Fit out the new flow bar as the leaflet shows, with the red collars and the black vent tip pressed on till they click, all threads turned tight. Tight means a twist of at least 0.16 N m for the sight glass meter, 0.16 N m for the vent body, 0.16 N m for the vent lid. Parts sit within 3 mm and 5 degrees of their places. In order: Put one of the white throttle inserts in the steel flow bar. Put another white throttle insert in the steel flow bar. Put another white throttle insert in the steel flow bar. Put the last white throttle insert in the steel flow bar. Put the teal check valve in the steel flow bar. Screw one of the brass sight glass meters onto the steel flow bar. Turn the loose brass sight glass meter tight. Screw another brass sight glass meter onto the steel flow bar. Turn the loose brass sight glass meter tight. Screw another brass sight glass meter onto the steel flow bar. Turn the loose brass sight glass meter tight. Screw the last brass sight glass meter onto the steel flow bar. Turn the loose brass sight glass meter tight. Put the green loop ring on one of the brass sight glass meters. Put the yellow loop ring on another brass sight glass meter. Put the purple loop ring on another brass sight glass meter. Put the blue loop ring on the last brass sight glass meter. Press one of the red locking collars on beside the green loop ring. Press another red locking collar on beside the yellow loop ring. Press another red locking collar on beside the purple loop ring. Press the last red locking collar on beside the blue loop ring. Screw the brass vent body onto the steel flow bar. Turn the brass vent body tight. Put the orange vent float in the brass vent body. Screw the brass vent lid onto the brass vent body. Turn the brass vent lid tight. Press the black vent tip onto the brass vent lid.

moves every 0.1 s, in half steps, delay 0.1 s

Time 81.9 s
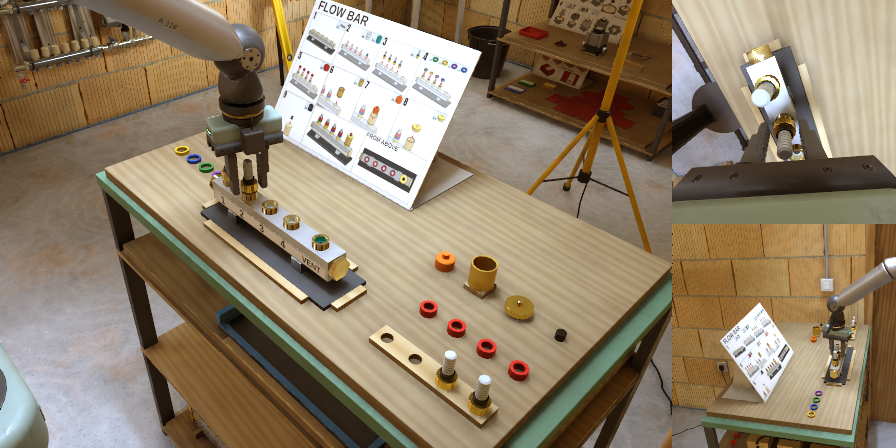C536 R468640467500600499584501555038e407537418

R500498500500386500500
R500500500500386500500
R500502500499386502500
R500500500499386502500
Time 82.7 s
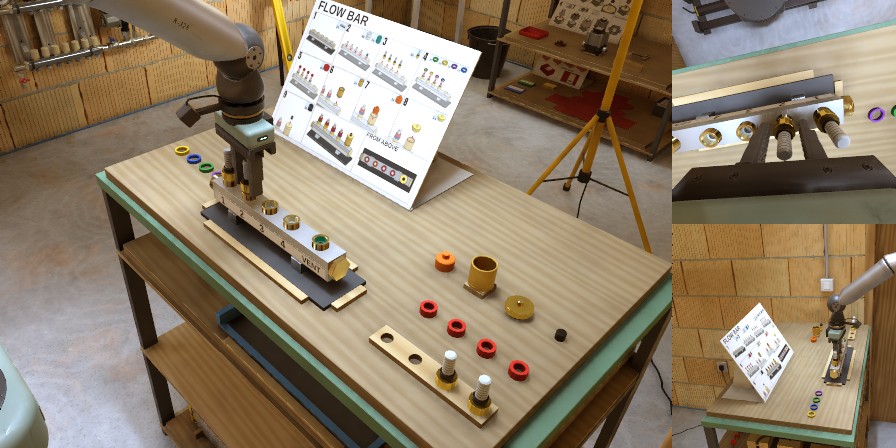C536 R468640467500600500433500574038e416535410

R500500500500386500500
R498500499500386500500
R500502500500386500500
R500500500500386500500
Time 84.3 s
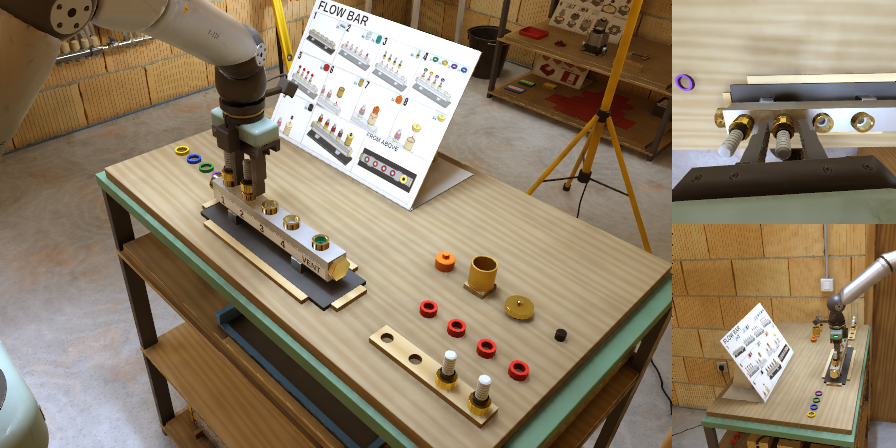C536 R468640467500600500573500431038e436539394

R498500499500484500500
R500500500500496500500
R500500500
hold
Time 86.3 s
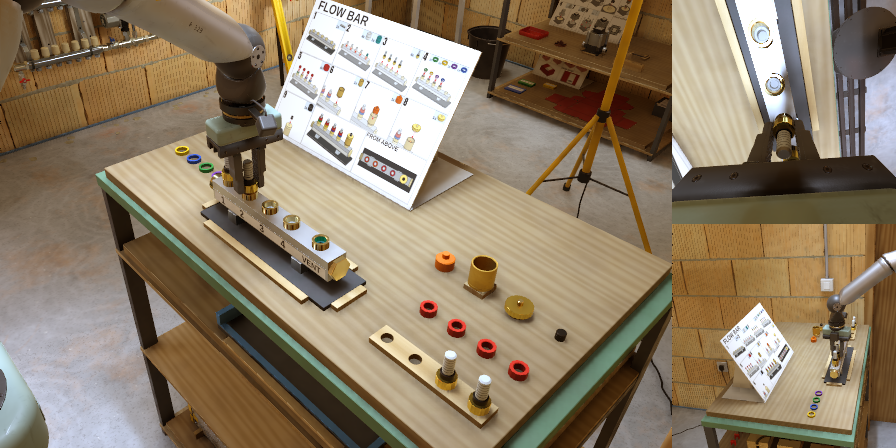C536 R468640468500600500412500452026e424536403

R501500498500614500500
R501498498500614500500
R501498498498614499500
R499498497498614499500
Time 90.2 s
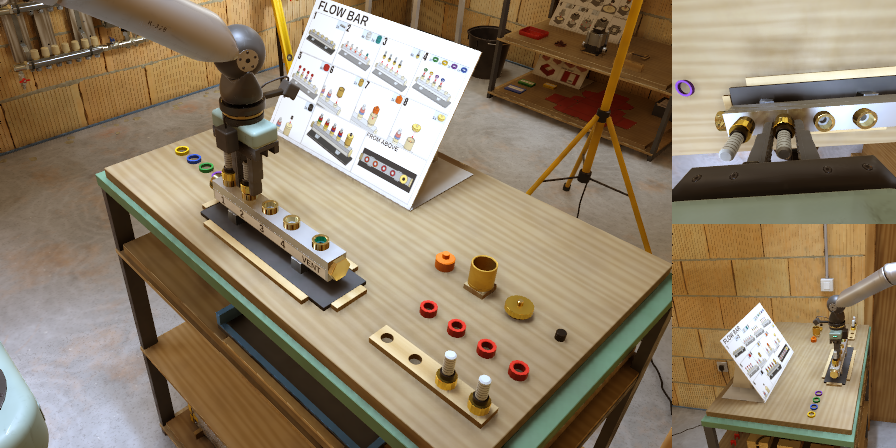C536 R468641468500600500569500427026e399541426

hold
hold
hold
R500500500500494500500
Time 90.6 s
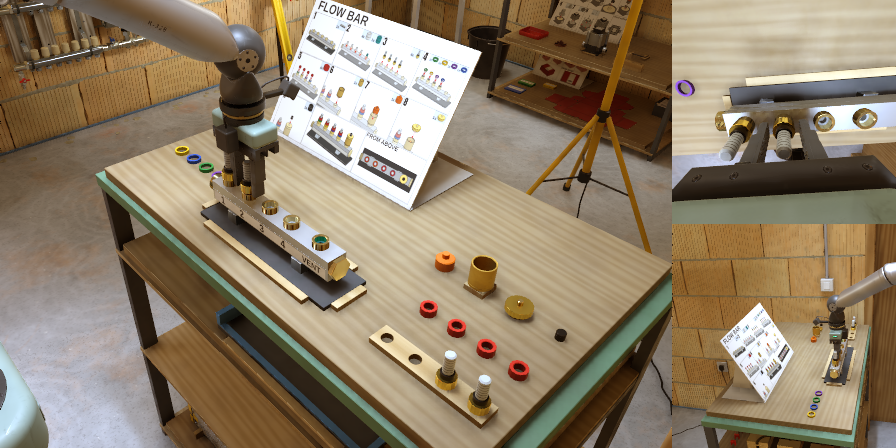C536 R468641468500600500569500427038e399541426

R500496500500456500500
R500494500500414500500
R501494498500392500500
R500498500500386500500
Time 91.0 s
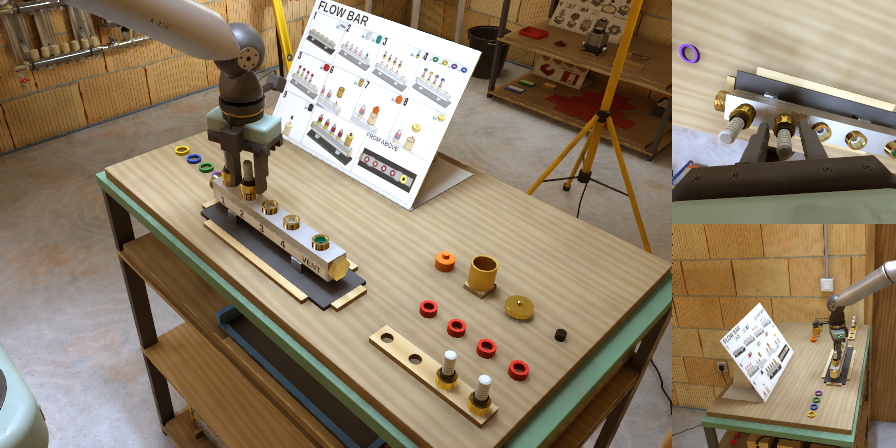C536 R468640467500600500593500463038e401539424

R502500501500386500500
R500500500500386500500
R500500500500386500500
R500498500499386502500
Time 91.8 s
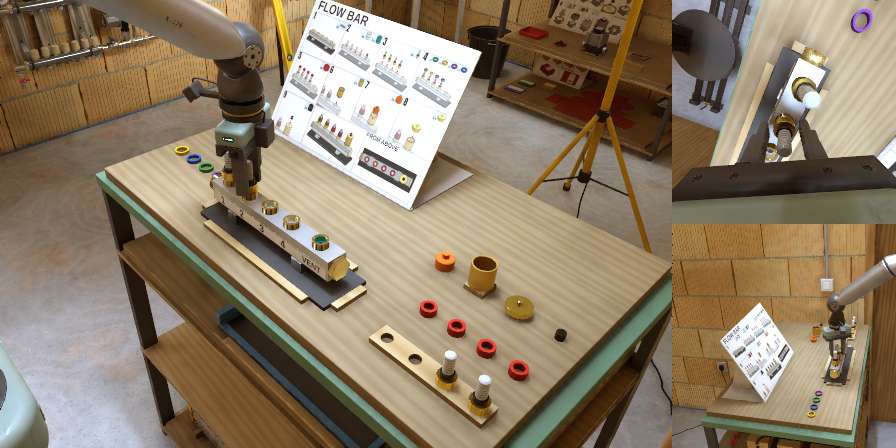C536 R468640468500600500521500598038e411536414

R500500500499386502500
R501500498499386502500
R500500500500386500500
R500500500500386500500
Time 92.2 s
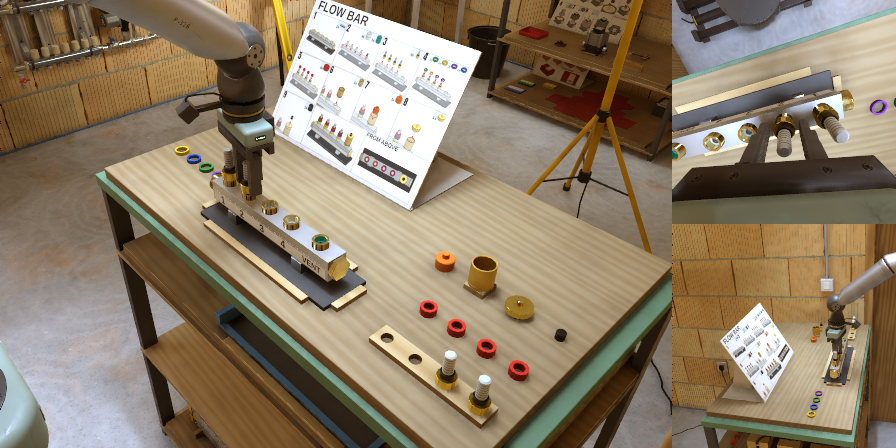C536 R468640467500600500439500579038e415535410

R500500500500386500500
R500500500499386502500
R500500500499386502500
R500500500500388500500
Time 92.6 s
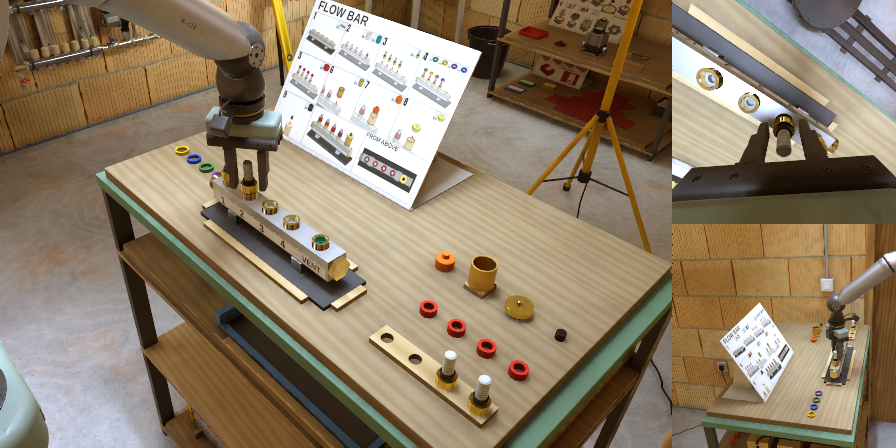C536 R468640467500600499400500504038e420535406

R500500500500386500500
R500500500500386500500
R500500500500386500500
R500500500500386500500
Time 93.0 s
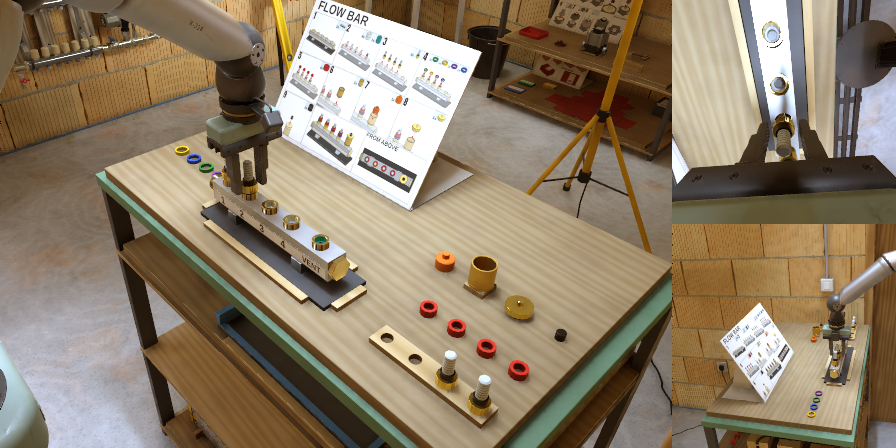C536 R468640468500600499424500435038e425536402

R500500500500386500500
R500500500499386502500
R500500500499386502500
R500500500502388501500
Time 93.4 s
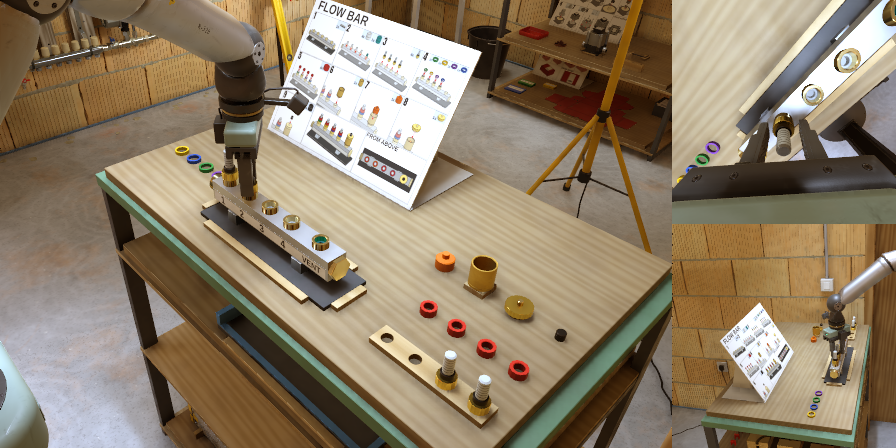C536 R468640467500600499501499400038e430537398

R500500500502400501500
R500500500500416500500
R502500501500436500500
R500500500500456500500
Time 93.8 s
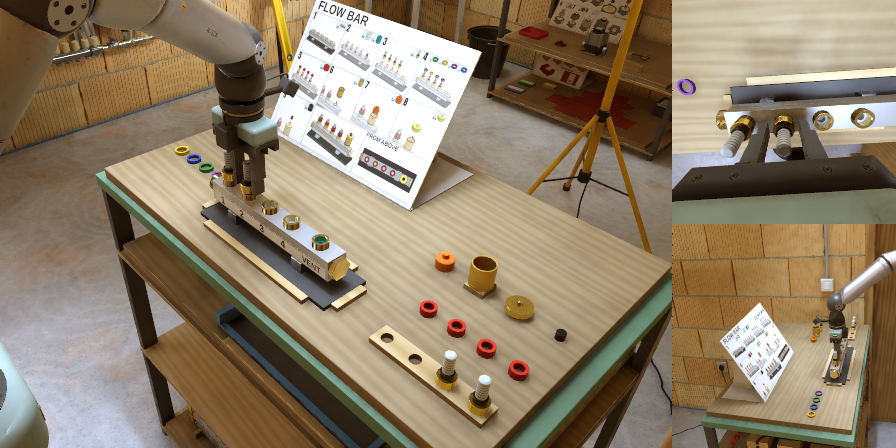C536 R468640468500600500574500432038e435539395

R501502498500478500500
hold
R500500500
hold
hold
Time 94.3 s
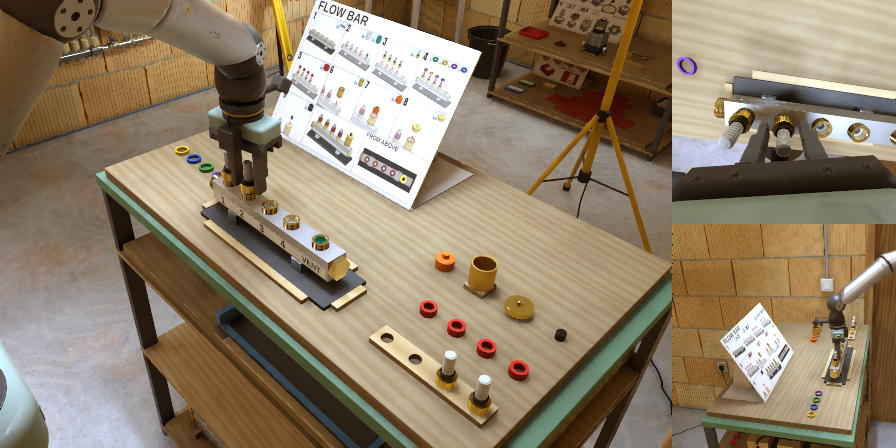C536 R468640467500600500583500444038e436540394

hold
R500502500
R500504500
hold
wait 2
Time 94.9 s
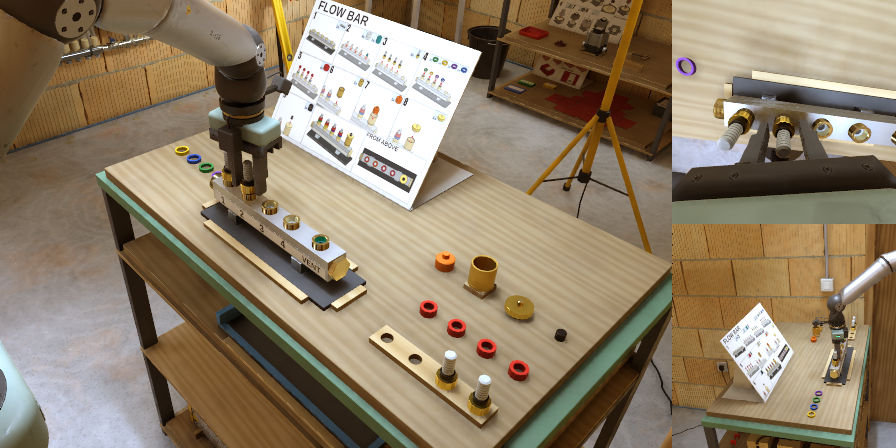C536 R468640467500600500582500443038e437540394

R500500500500500500462
hold
hold
hold
R500500500500520500500
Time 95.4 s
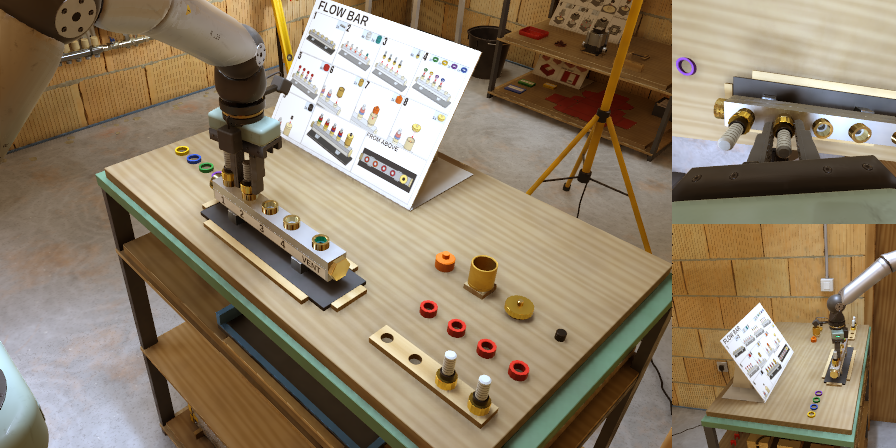C536 R468640468500600500583500443027e437540394

R500500500500566500500
R500500500500602500500
R500500500500612500500
R500500500500614500500
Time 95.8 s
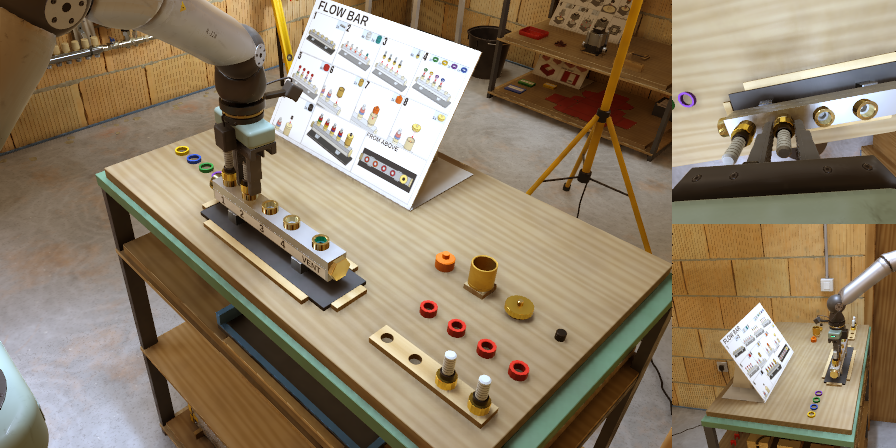C536 R468640468500600500551500414027e434538396

R500500500500614500500
R501498498500614500500
R501498498500614500500
R501498498500614500500
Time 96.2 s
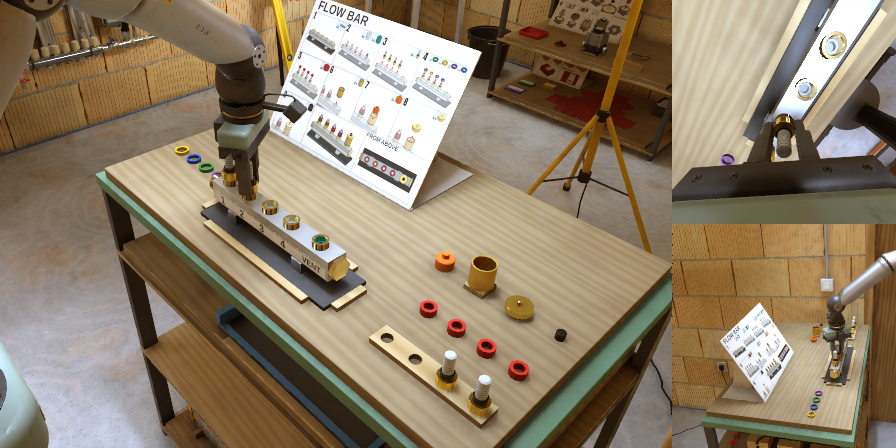C536 R468640468500600500467500405027e428537400

R501498498500614500500
R501498498498614499500
R501498498498614499500
R501498498500614500500
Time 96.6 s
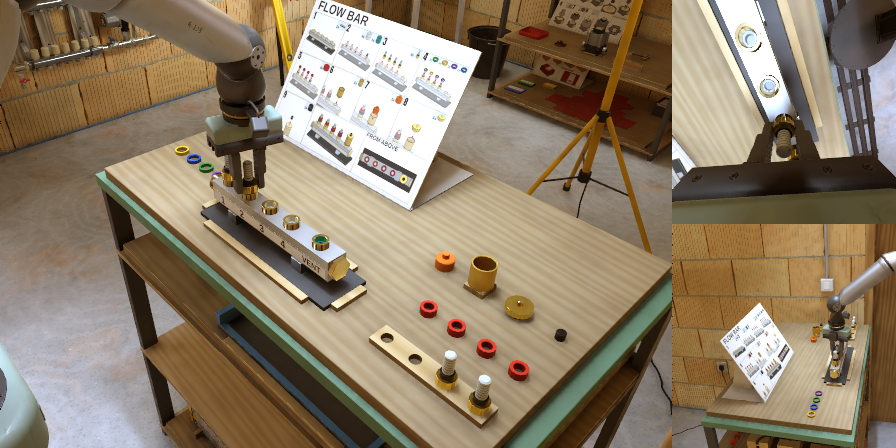C536 R468640468500600500411500454027e423536404

R501498498500614500500
R501498498498614499500
R499498497498614499500
R499498497500614500500
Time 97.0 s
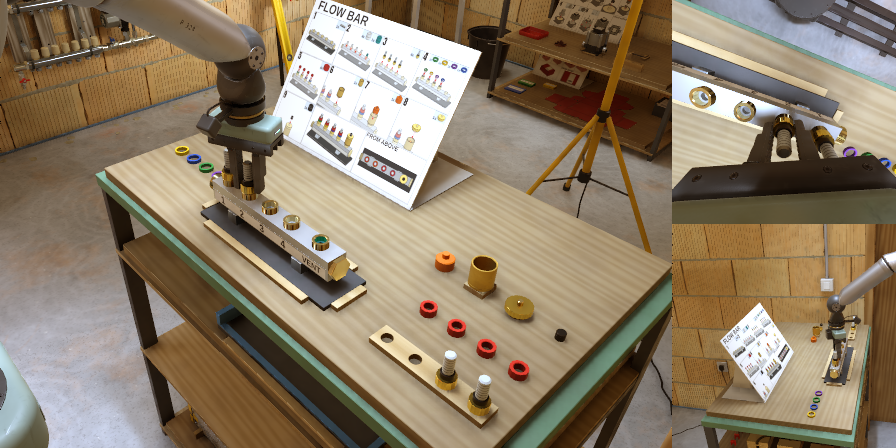C536 R468641468500600500412500548027e419535408

R499498497500614500500
R499498497500614500500
R499498497500614500500
R498498499500614500500
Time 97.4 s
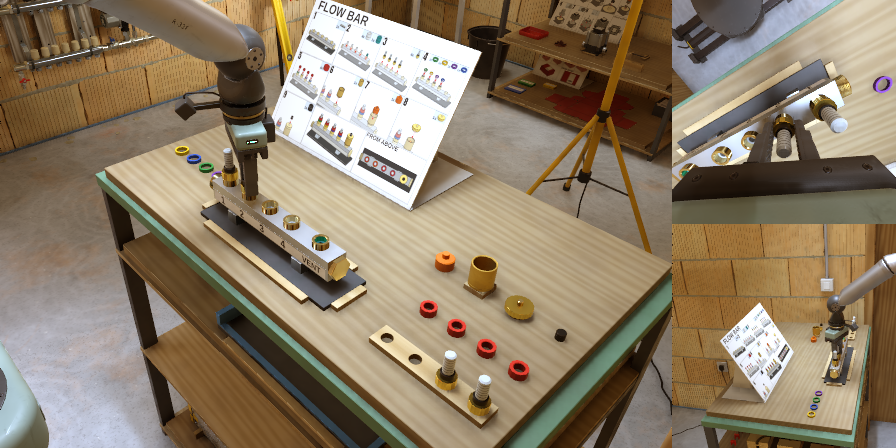C536 R468641468500600500480500598027e414535411

R498498499500614500500
R498498499500614500500
R498496499500614500500e473506525
R500496500500614500500
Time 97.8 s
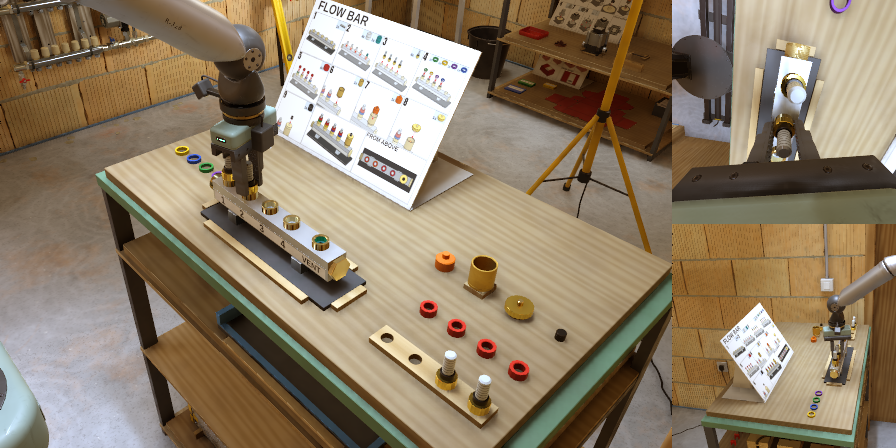C536 R468641468500600500553500585027e409536416

R500496500500614500500
R500496500500614500500
R500496500500614500500
R500496500500608500500
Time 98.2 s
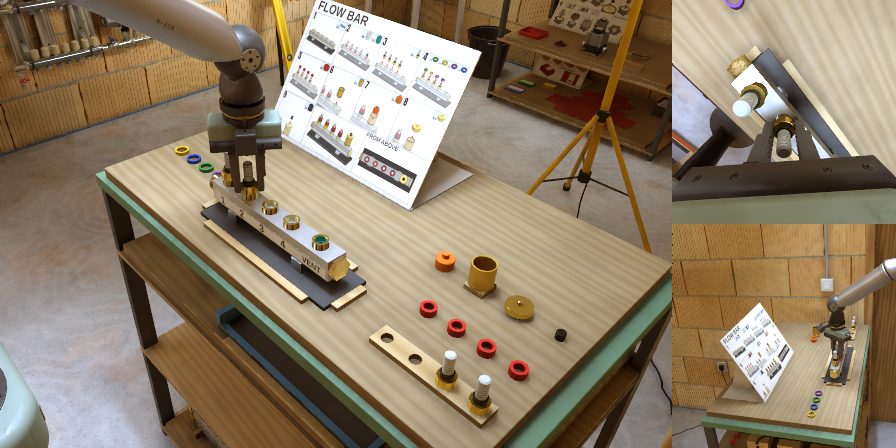C536 R468641467500600500600500505027e404538421

R500496500500596500500
R500498500500578500500
R500498500500556500500
R500498500500534500500
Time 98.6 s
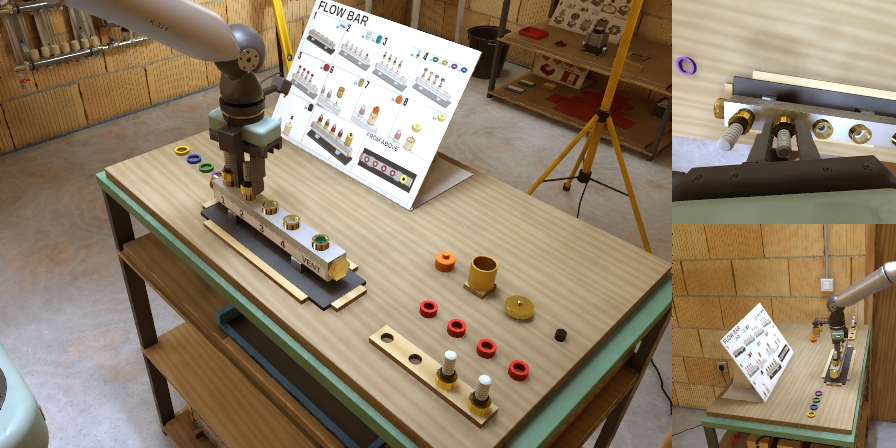C536 R468640468500600500579500439027e400540425

R501498498500516500500
hold
hold
R501498498498504499511
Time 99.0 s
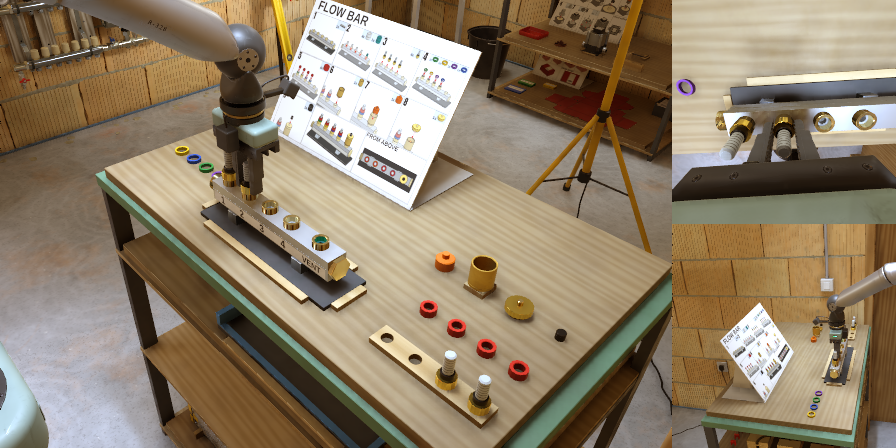C536 R468640468500600500570500428026e399540426

hold
R498498499500502500500
hold
R500486500500492500500
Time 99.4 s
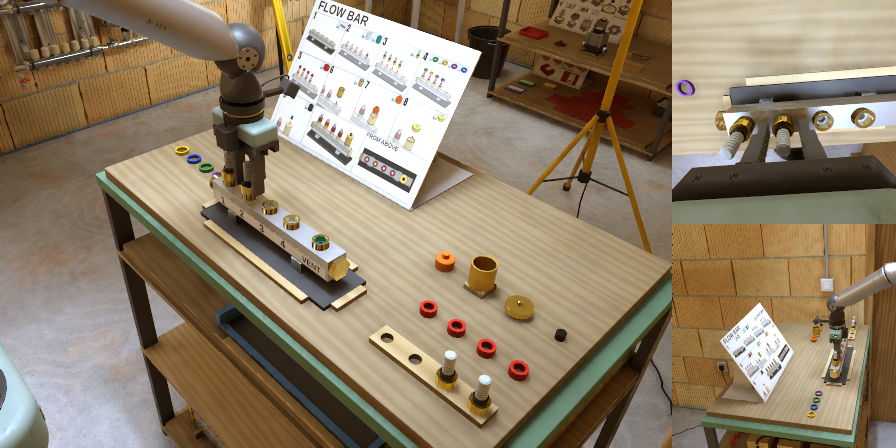C536 R468640467500600500569500427037e399540426

R500454500500474500500
R503422499500454500500
R504402493500432500500
R520406477500418500500
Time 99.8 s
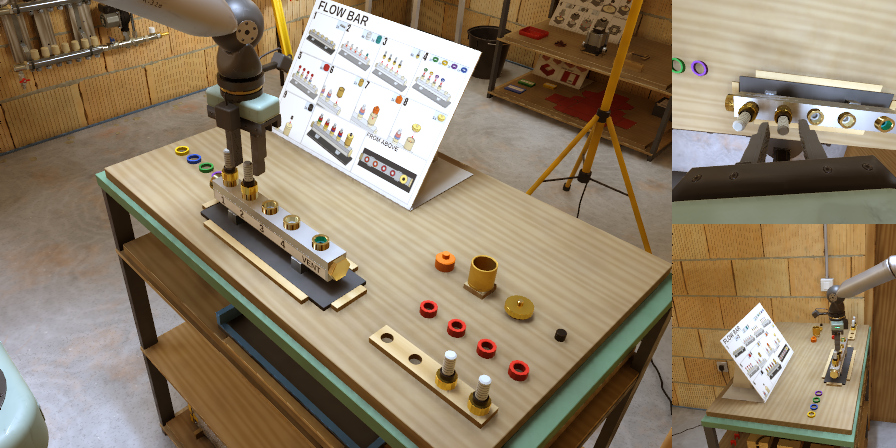C536 R468628467500600500585500447037e398537421

R544428447500414500500
R564456424499414502503
R577480411499414502500
R581498406500414500500
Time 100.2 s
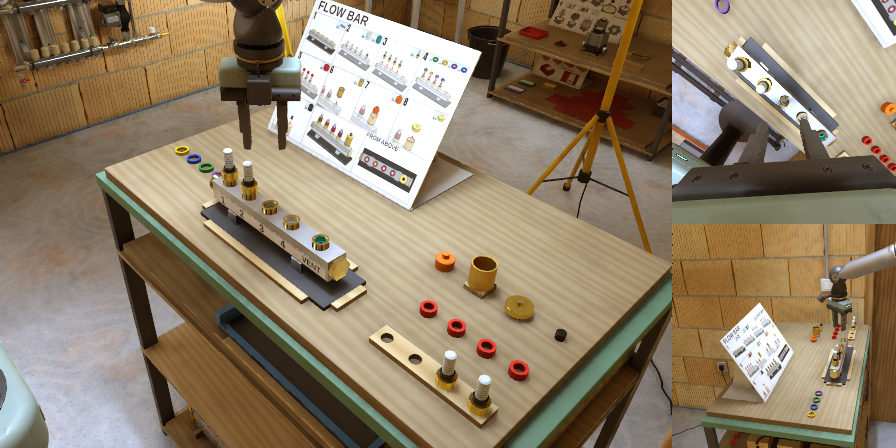C536 R479614455500600500600500510040e403531410

R581510404500414500500
R579516406500412500500
R581522406500412500500
R581526406500414500500
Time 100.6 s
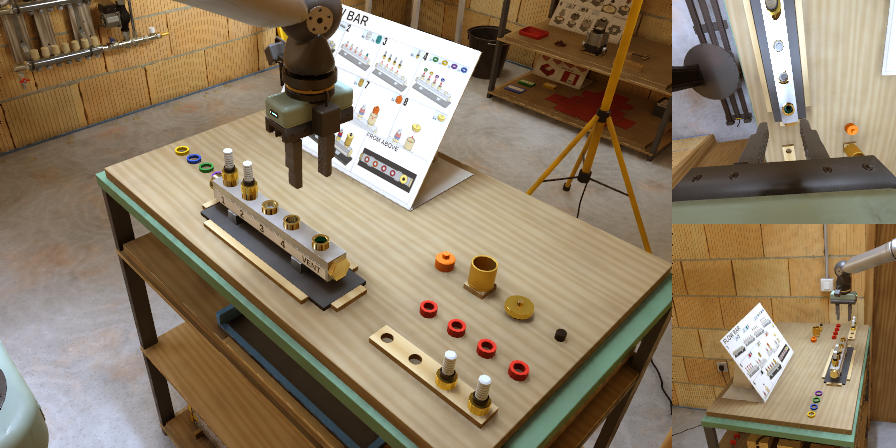C536 R497616434500600500573500569040e414531403

R581530406500414500500
R578534408498412499500
R578536408501412498500
R576538409500414500500
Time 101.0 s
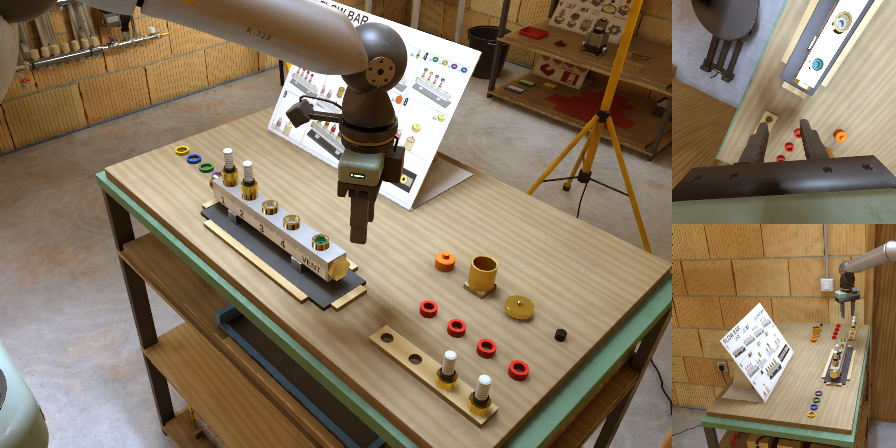C536 R514623413500600500515500599040e428536397

R576542409500414500500
R575548413500418500500
R574552415501428498500
R564552424501442498500
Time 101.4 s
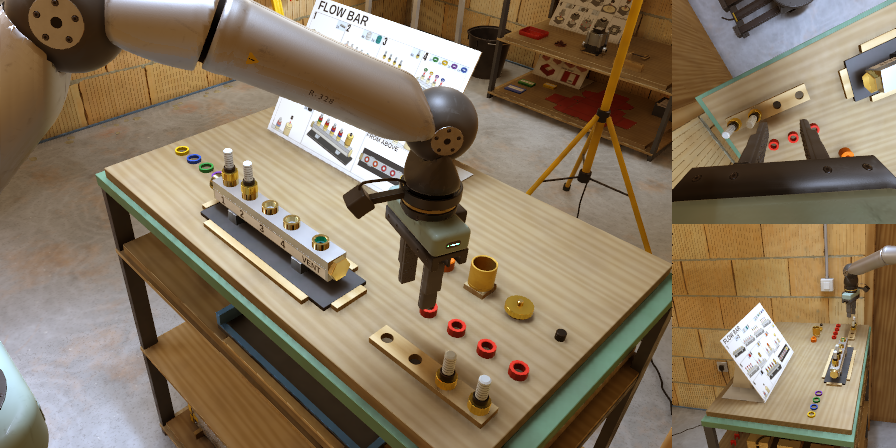C536 R531633393499600500455500589040e444544388

R545548445500460500500
R525534468498476499500
R510516489499488497500
hold
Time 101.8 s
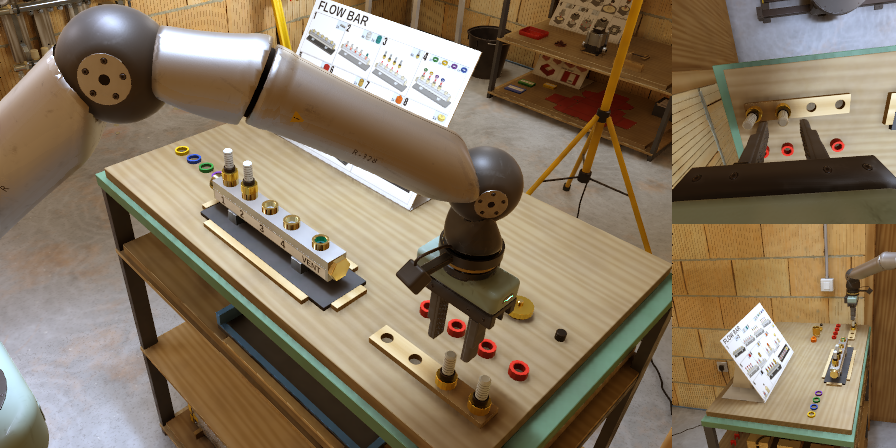C536 R539642383500600500432500574040e454552382

hold
hold
R500522500
R502546501
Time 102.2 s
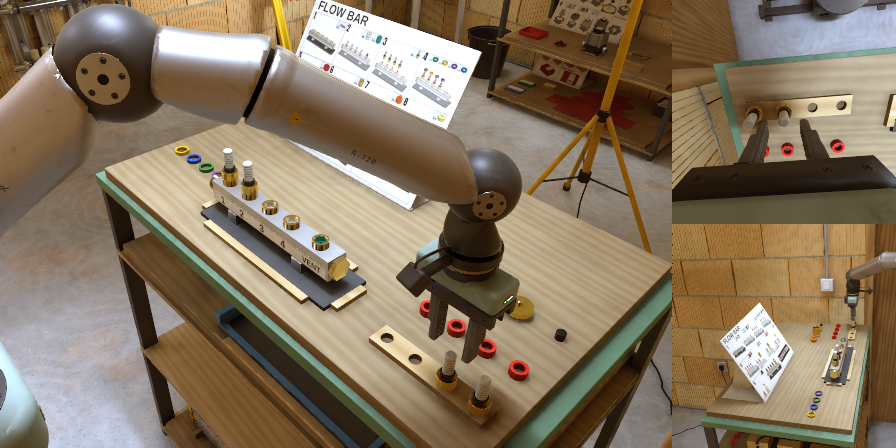C536 R539642383500600500432501573040e454552381

R502558501
R500556500
R498550499
R500538500
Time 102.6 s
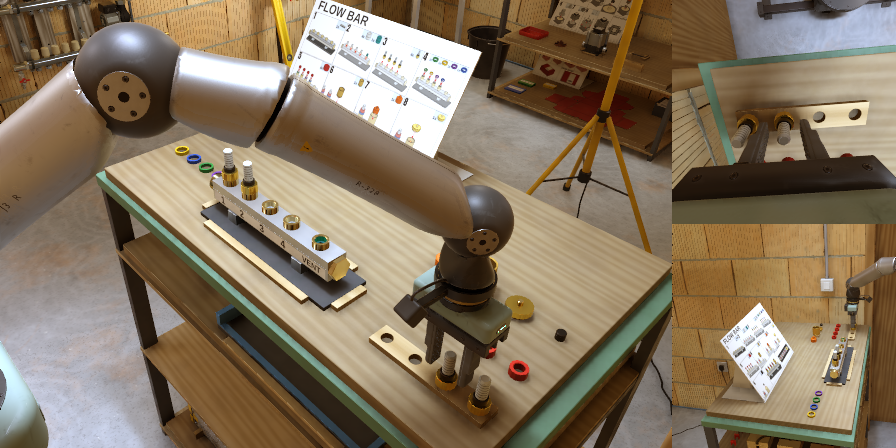C536 R539655383500600499432500573040e458556382

R500518500
hold
hold
R500500500500500500460
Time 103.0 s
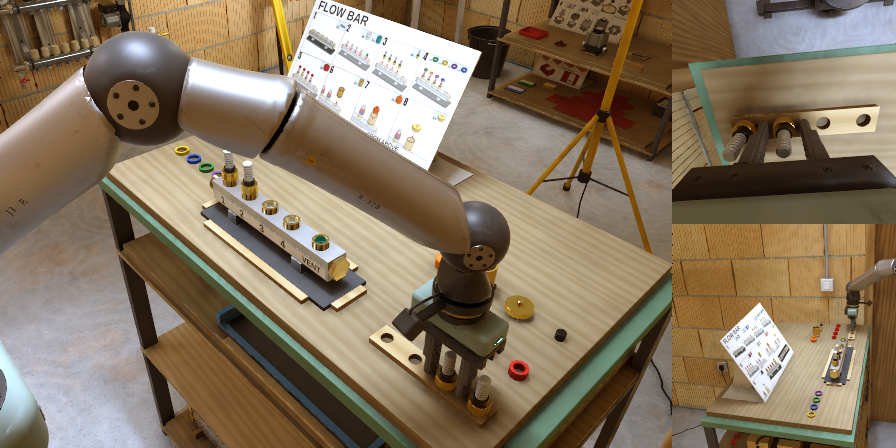C536 R540658383500600500432501573040e459558382

hold
hold
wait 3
R499476502500480500500
R496450505500454500500
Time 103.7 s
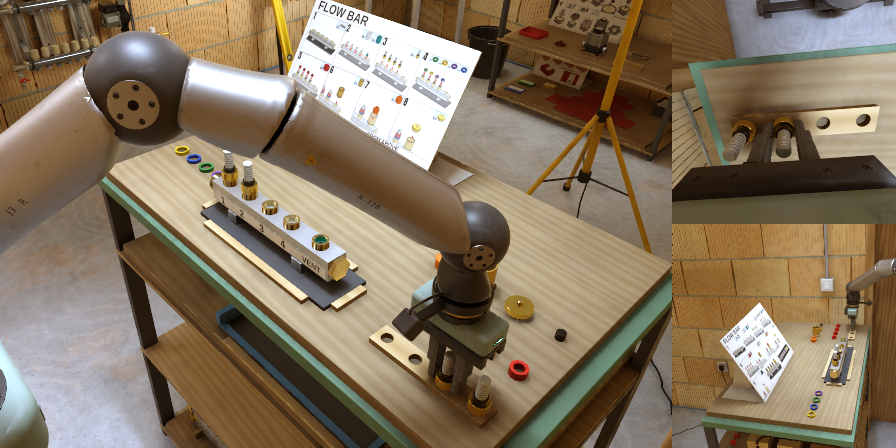C536 R540658383500600499432501573027e459558382

R480440523500428500500e472464495
R462444545502410501500
R445450566499402502500
R436458576499400502500
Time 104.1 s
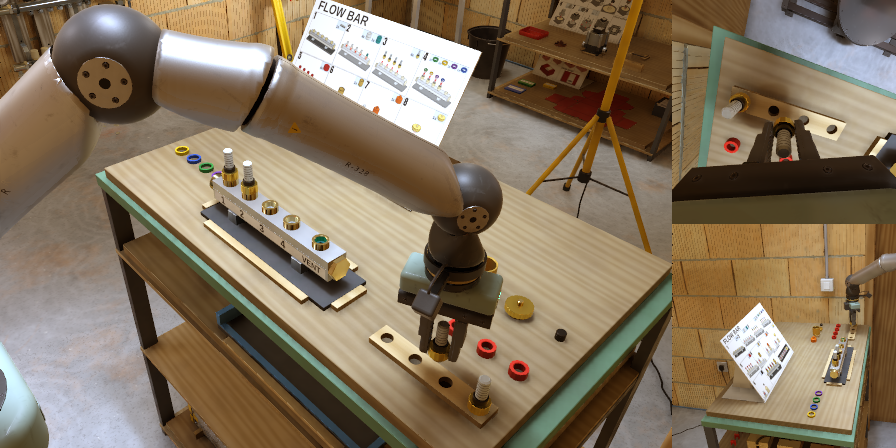C536 R535647388500600500405500531027e453551380

R431466583500400500500
R431472585500400500500
R429476584500400500500
R431480585499398502500
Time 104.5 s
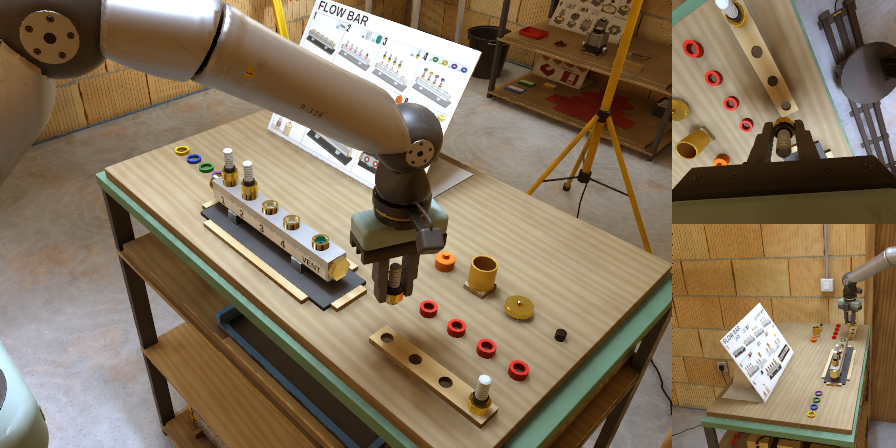C536 R521639405500600500410500457027e443541381

R429482584499400502500
R428484586502400501500
R428486586502400501500
R429490584500400500500
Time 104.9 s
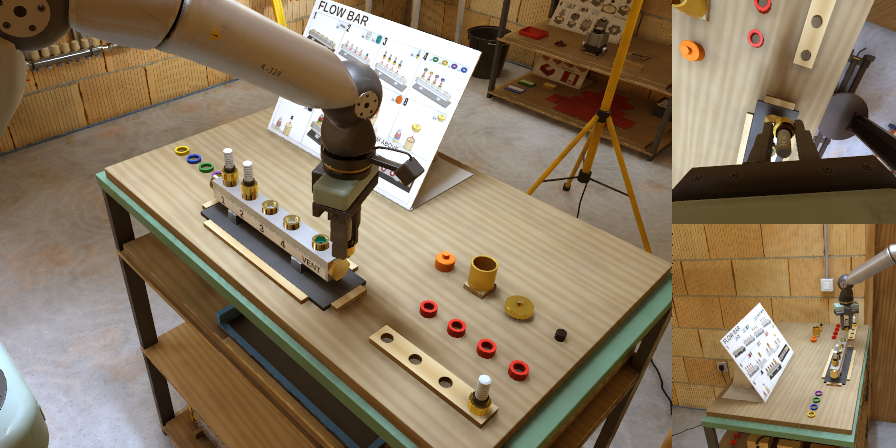C536 R507636422500600499457499410027e435536382

R428494586499400502500
R428496586499402502500
R431502585502414501500
R434508580502428501500
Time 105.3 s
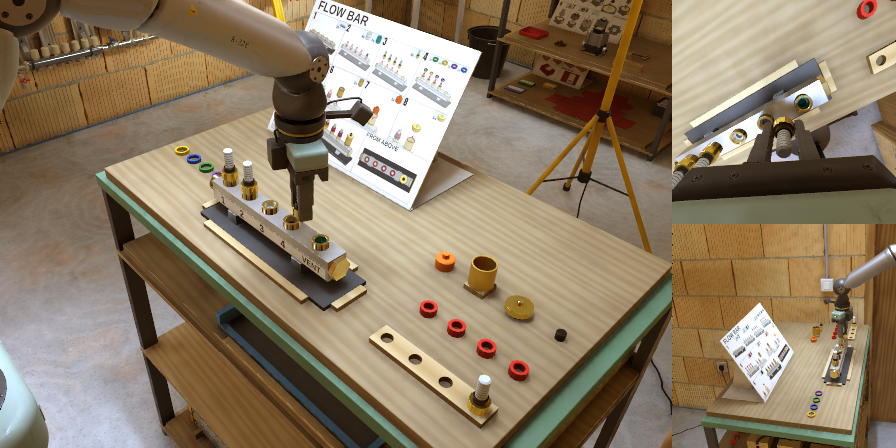C536 R489634443500600499540499408027e433535385

R449516561500446500500
R469520538500464500500
R486514518502482501500
hold
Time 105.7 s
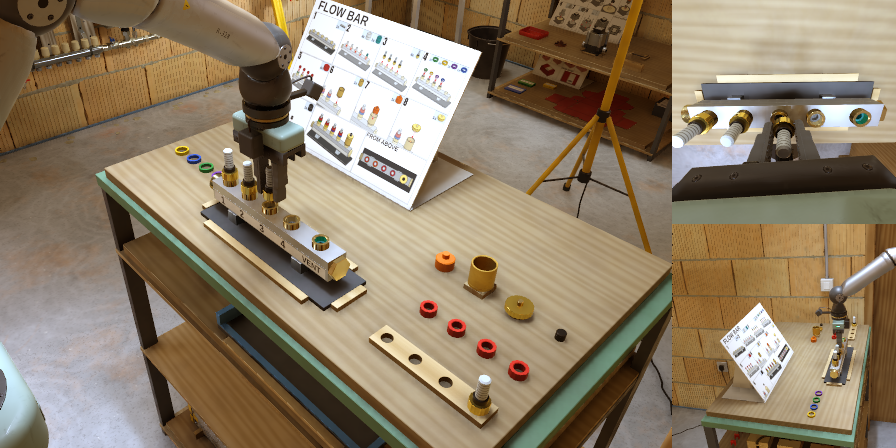C536 R478637457500600499575499434027e434536390

hold
hold
R498502499e508504496
R498504499e513506494
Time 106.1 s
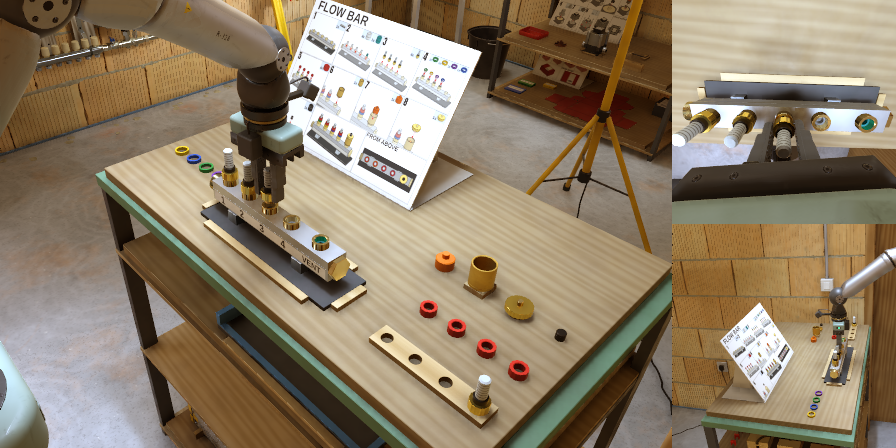C536 R477637457500600500576500435027e434537390

R501506498e513506494
R500506500e511506497
R500508500e509506499
R500508500
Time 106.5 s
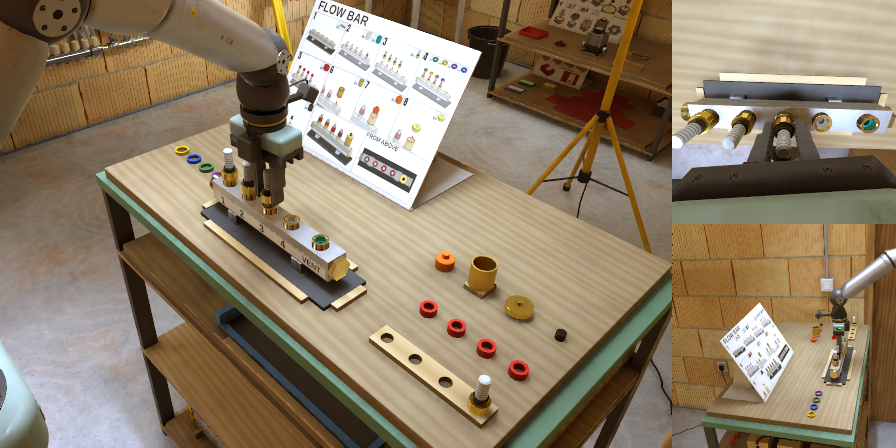C536 R477638457500600500576500435027e436538388

R500506500
R500506500498500499500
hold
hold
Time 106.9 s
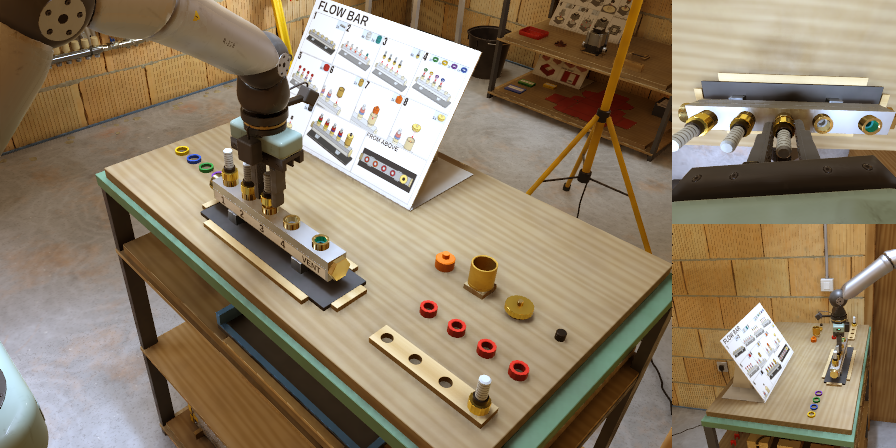C536 R477639457500600500576500435027e437538388

R500506500500548500500
R500506500498596499500
R500506500498612499500
R500506500500614500500
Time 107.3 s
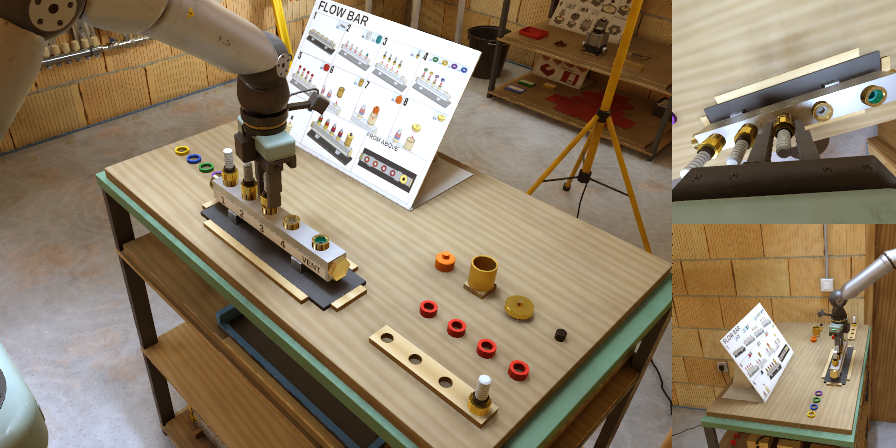C536 R477639457500600500540500408027e435537390

R501506498500616500500
R501506498498616499500
R501506498498616499500
R501506498500616500500
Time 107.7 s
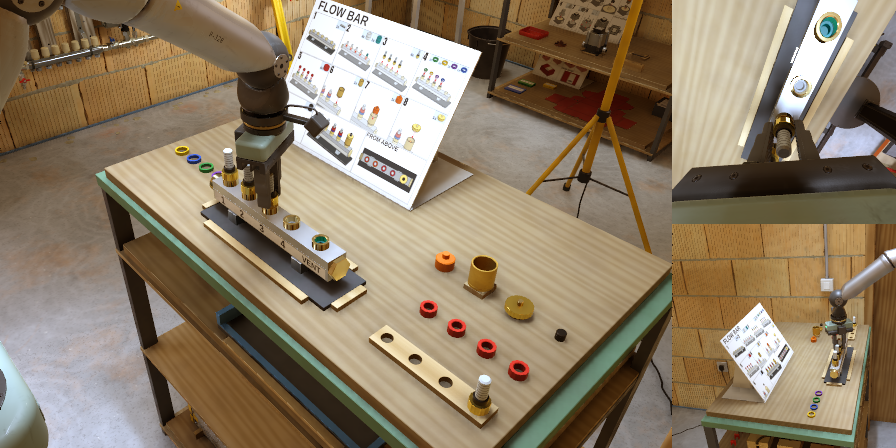C536 R477640458500600500456500410027e430536395

R499506497500616500500
R499506497500616500500
R499506497499616502500
R499506497500616500500
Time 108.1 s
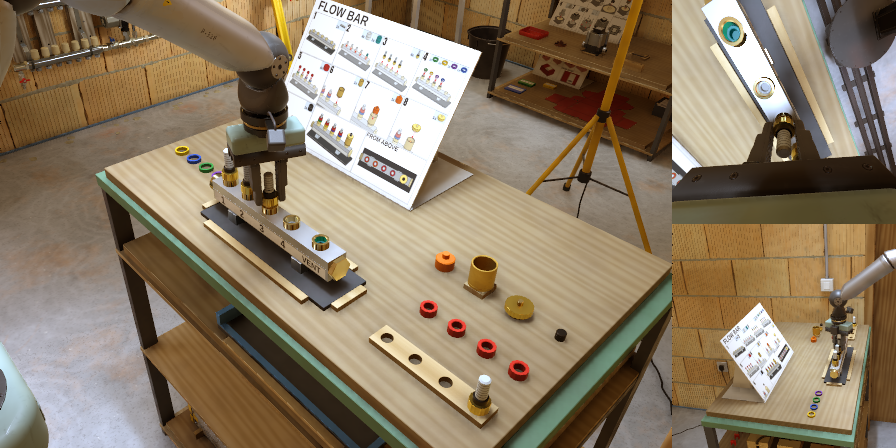C536 R477640458500600500403500475027e425535399

R499506497500616500500
R499506497499616502500
R499504497500616500500
R499504497500616500500
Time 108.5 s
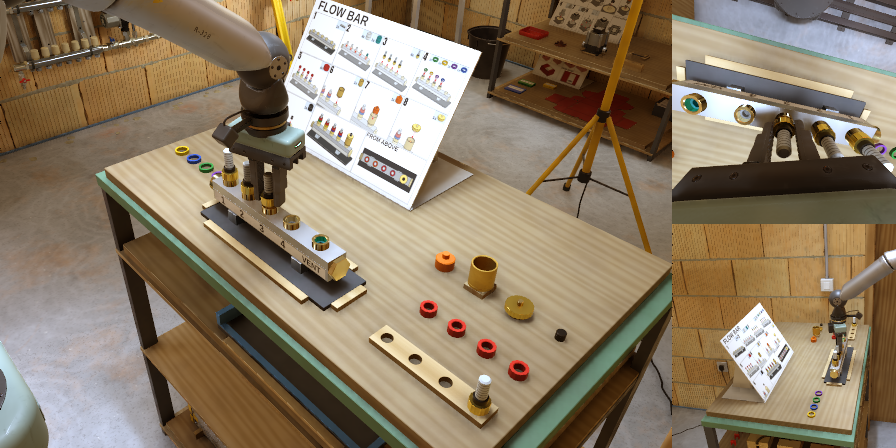C536 R477640458500600500419500558027e422535403

R499504497499616502500
R497504497499616502500
R496504499500616500500
R496504499500616500500
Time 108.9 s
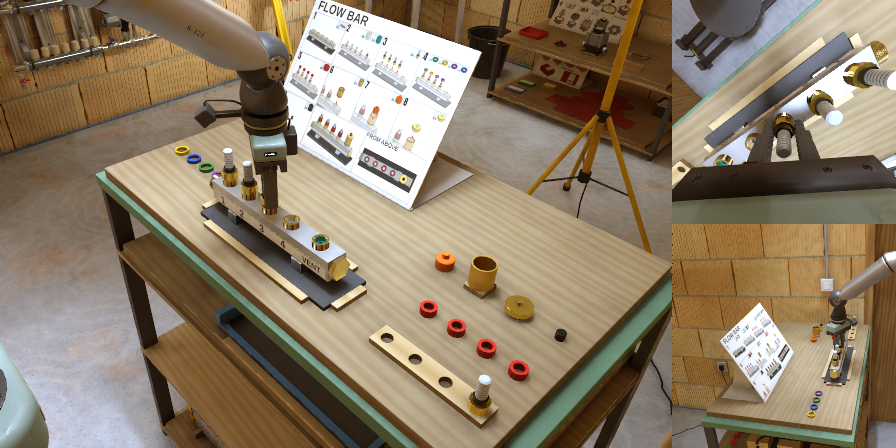C536 R477640457500600500492500600027e418535408

R498504499500616500500
R498504499500616500500
R498504499500616500500
R498504499500616500500
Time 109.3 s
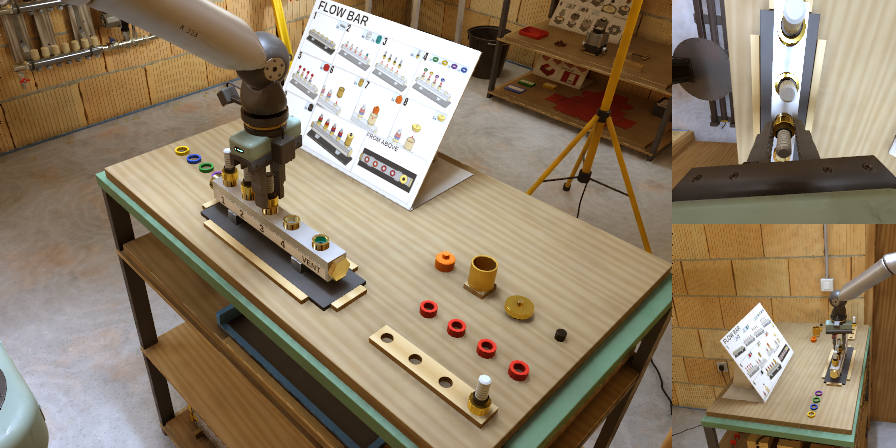C536 R477640457500600500563500578027e414536412

R498504499500616500500
R498504499500616500500
R498504499500616500500
R498504499500612500500
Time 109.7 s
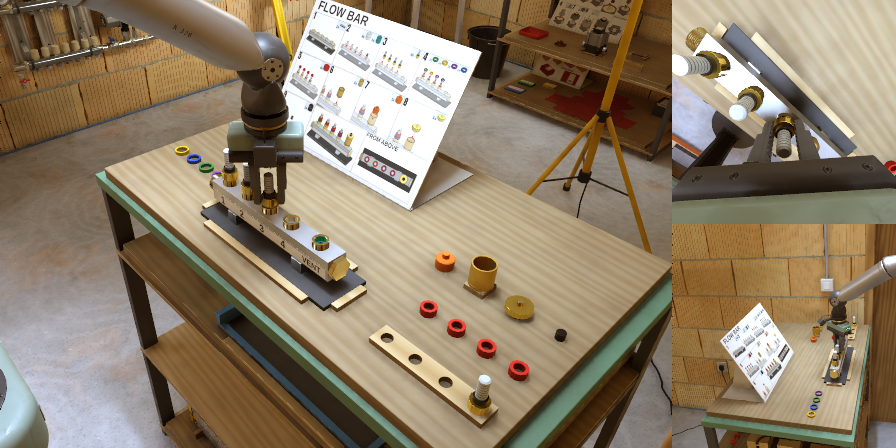C536 R477640457500600500600500492027e409537417

R500504500500600500500
R500504500500586500500
R500502500500564500500
R500502500500542500500
